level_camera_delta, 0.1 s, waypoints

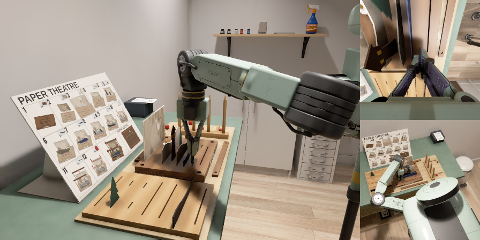R 37 324 735, 0 100 0, 96 0 -27, 2. Base. Camera 1229, 0 31 95, 100 0 0

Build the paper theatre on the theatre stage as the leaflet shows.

R500518500500500500498 B499500500
